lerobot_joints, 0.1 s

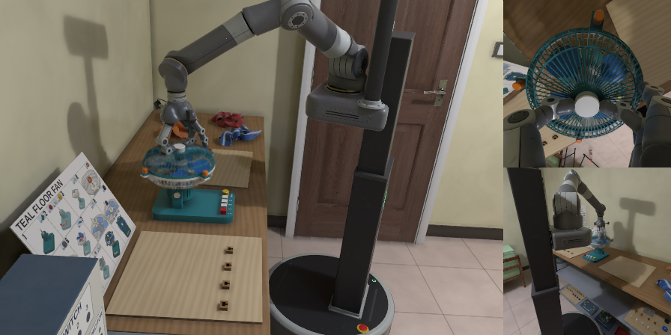R joints -72 57 -43 85 23 67 106, 512 426 230, -1 -4 -100, -28 -96 4, 37, tips 0 -31 157, 30 97 175, 0 29 159, -30 97 175. Torso joints 909. Base. Camera -201 1603 805, 32 -85 -42, -92 -38 6
{"j1.pos": -71.8, "j2.pos": 57.1, "j3.pos": -43.4, "j4.pos": 84.5, "j5.pos": 22.9, "j6.pos": 67.2, "j7.pos": 105.8, "grip.pos": 24, "thumb_x.pos": 0.0, "thumb_y.pos": -31.1, "thumb_z.pos": 157.1, "index_x.pos": 30.3, "index_y.pos": 96.9, "index_z.pos": 175.0, "middle_x.pos": 0.0, "middle_y.pos": 29.0, "middle_z.pos": 159.2, "ring_x.pos": -30.3, "ring_y.pos": 96.8, "ring_z.pos": 175.3, "t1.pos": 909.3, "forward.pos": 0.0, "left.pos": 0.0, "turn_left.pos": 0.0}

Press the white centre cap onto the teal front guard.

{"j1.pos": -72.7, "j2.pos": 54.2, "j3.pos": -44.2, "j4.pos": 86.8, "j5.pos": 22.0, "j6.pos": 67.5, "j7.pos": 105.4, "grip.pos": 27, "thumb_x.pos": 0.0, "thumb_y.pos": -34.1, "thumb_z.pos": 157.0, "index_x.pos": 30.3, "index_y.pos": 96.9, "index_z.pos": 175.3, "middle_x.pos": 0.0, "middle_y.pos": 31.6, "middle_z.pos": 159.2, "ring_x.pos": -30.3, "ring_y.pos": 96.9, "ring_z.pos": 175.5, "t1.pos": 909.4, "forward.pos": 0.1, "left.pos": 0.0, "turn_left.pos": 0.0}
